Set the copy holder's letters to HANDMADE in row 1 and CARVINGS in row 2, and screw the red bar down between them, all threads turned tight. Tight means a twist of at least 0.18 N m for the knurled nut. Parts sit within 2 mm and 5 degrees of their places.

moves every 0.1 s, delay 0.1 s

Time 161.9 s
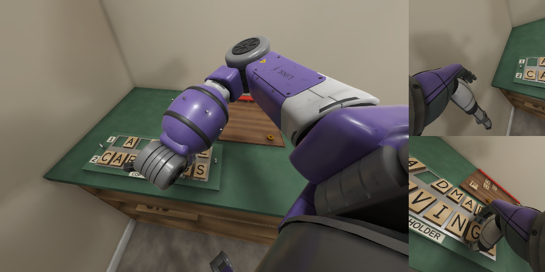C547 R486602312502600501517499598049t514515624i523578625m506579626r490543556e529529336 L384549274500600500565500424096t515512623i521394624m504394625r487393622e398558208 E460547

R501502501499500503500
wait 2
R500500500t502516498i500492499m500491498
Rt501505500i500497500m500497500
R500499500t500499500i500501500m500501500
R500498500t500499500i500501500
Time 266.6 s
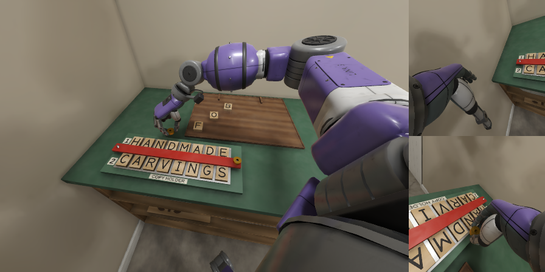C547 R467590343501600500403501474019t515529625i524561626m506564625r490542556e559528336 L403549263500600500565500424096t515512623i521394624m504394625r487393622e394545189 E460547

R446500487500496500500
R446500487500496500500e448501499
R446500487501496501500e446501496
R447501487501496501500e447504492
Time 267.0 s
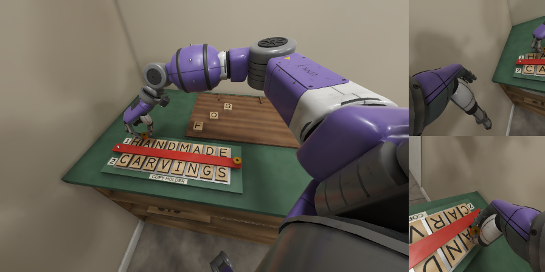C547 R443590338501600499405500468019t515529625i524561626m506564625r490542556e537529337 L403549263500600500565500424096t515512623i521394624m504394625r487393622e394545189 E460547

R453504488500497501500e453507489
R460505490500497501500
R473505494
R486504497
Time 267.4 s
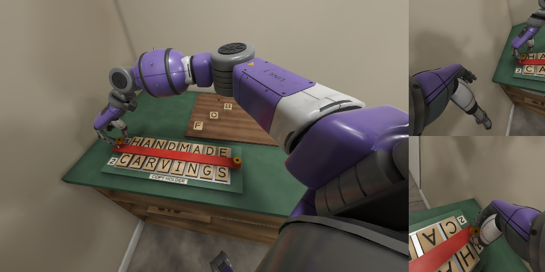C547 R423591332500600499407500463019t515529625i524561626m506564625r490542556e516531333 L403549263500600500565500424096t515512623i521394624m504394625r487393622e394545189 E460547

R495502500
hold
hold
hold
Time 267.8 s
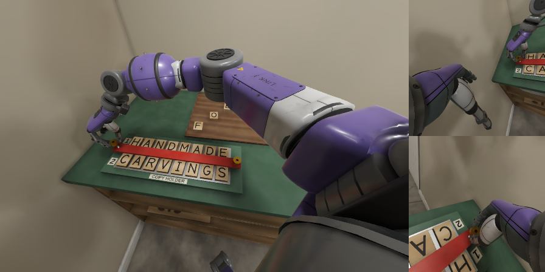C547 R419593332500600500407500462019t515529625i524561626m506564625r490542556e512533331 L403549263500600500565500424096t515512623i521394624m504394625r487393622e394545189 E460547

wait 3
R501502500
R501504501
R502505502
R501505502
